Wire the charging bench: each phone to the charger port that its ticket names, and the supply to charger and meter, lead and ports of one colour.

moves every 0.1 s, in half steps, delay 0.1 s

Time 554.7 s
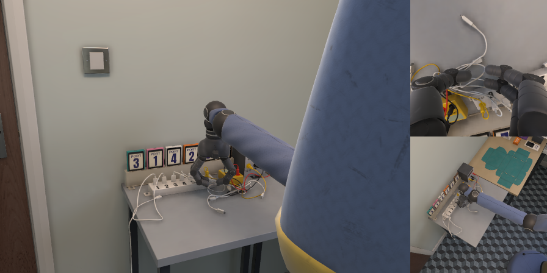C518 R516631534500600500400500502022t500476658i515521660m485521660e574578417

hold
hold
R496500498500494500500i500499500m500499500
R491506501500486500500t500502499i500498499m500497499
R485514503502478499500t500501500i500499500m500499500
R483522504502472499500t500503499i500498499m500499499
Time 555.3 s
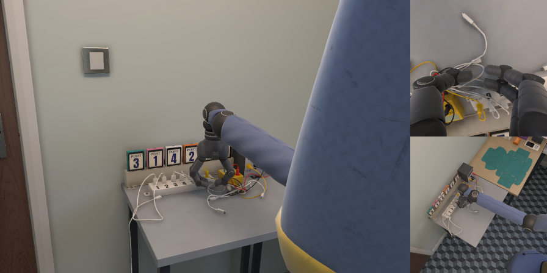C518 R514633535501600500400501493019t500478658i515520659m485520659e573578418

R483528504501472502500t500500501i500500501m500501501
R485530503501478502500
R490526500501486502500
R496522498
R500514497
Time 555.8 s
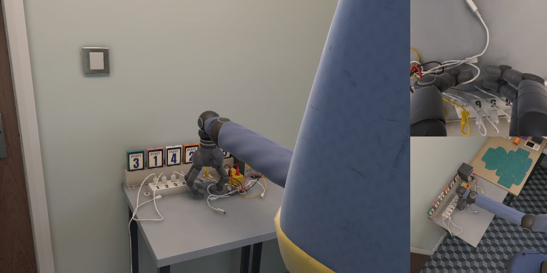C518 R511641536500600500403500477020t500478659i515520660m485521660e571577418

R500508497
hold
hold
hold
R499498498t500505500i500495500m500495500
hold
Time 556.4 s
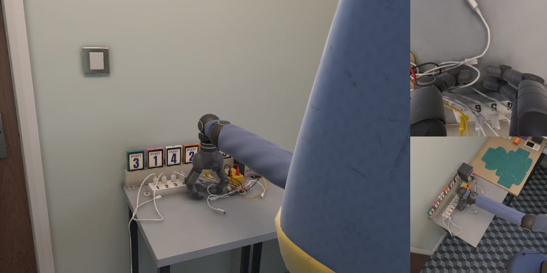C518 R511642536500600500403500477020t500479659i515520660m485521660e571577418

Ri500495500m500495500
R502496499500498500500t500503500i500495500m500495500
Rt500503500i500495500m500495500
Rt500503500i500495500m500495500
Rt500504500i500495500m500495500
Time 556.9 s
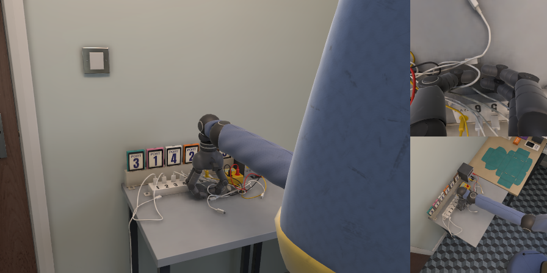C518 R511642536500600500403500476005t500485659i515513660m485513660e571577419

Rt500504500i500495500m500495500
Rt500504500i500495500m500495500
Rt500504500i500495500m500495500
Rt500505500i500495500m500495500
hold
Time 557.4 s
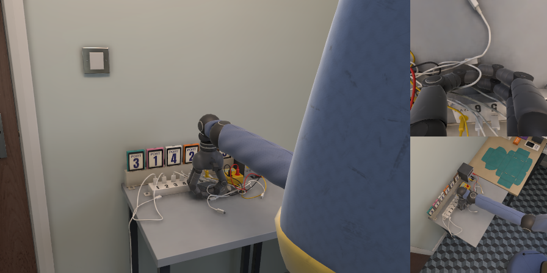C518 R511642536500600500403500476000t500490659i515506661m485506661e571577419

Rt500505499
Rt500502498i500497498m500497498
Rt500504497i500496497m500496497
R497494495t500505496i500494496m500494496
R493494493
R486492488
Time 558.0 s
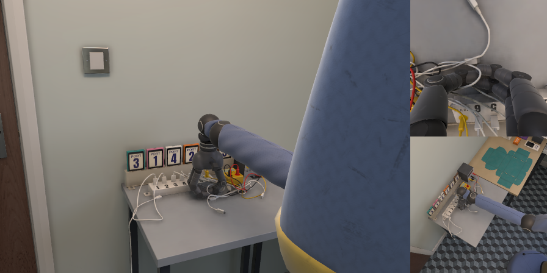C518 R510642536500600500403500476000t500492659i515504660m485504660e570577418

R483492483i500495498
R477492477499496498500
R473492475499494498500
R469492473500490500500
R468494469500488500500
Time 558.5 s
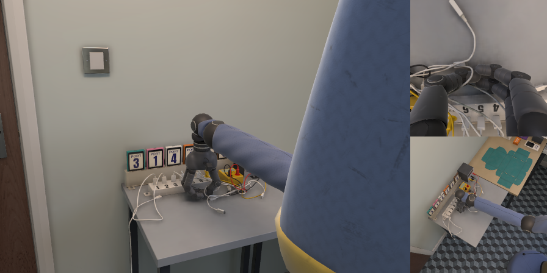C518 R504641530501600500404500472000t500492659i515503660m485504660e569577416

R470496468500488500500
R468496469500488500500
R470496472501488502500
R475496476500490500500
R484496482500494500500
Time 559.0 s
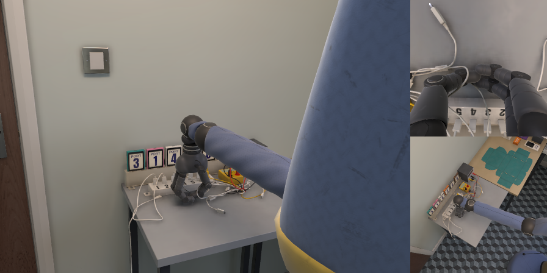C518 R496641523501600500408501462000t500492659i515503660m485503660e567578413

R491496487500496500500
hold
hold
R499496498
hold
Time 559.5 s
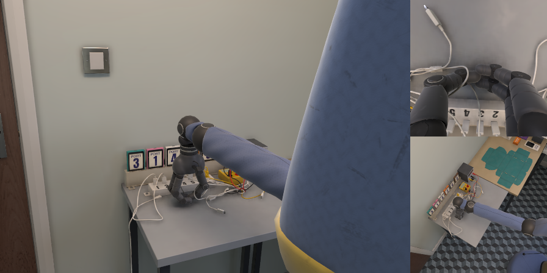C518 R495641522501600500408501460000t500492659i515503660m485503660e567579412

hold
hold
hold
hold
hold
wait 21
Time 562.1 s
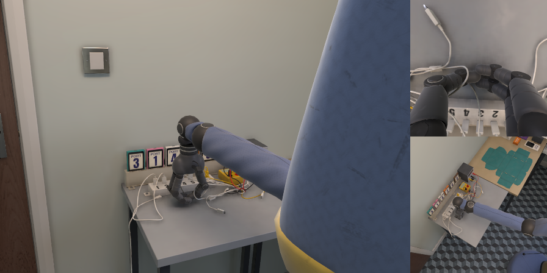C518 R495641522501600500408501460000t500492659i515503660m485503660e566578412

hold
hold
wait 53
R500496493500496500500
R498496487500492500500
R497496478500486500500
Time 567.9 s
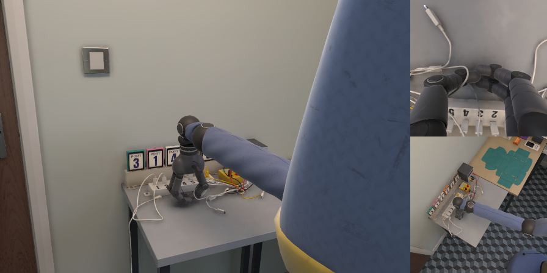C518 R495641521501600500409501458000t500492659i515503660m485503660e567579412

R495496469501480502500
R494498460501476502500
R493498456498472501500
R495496455498470501500
R496496453500470500500
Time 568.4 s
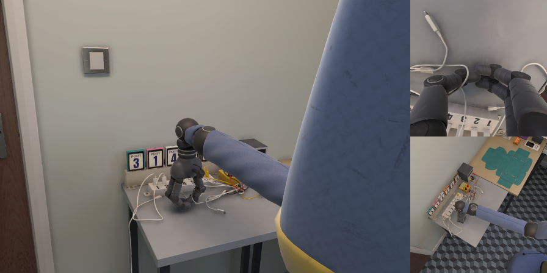C518 R493641512500600500421500438000t500492659i515503660m485503660e568582404

R498496455500472500500
R498498455500474500500
R500498458500476500500
R499496464500480500500
R501498474500486500500
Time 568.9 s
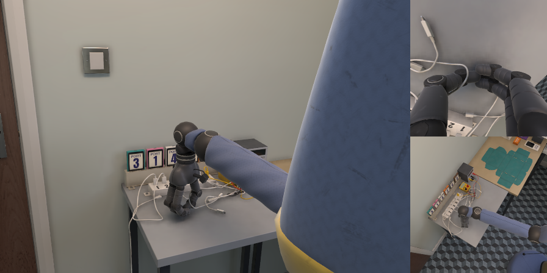C518 R493641501500600500437500422000t500492659i515503660m485503660e570585396

R500498483500490500500
hold
hold
hold
hold
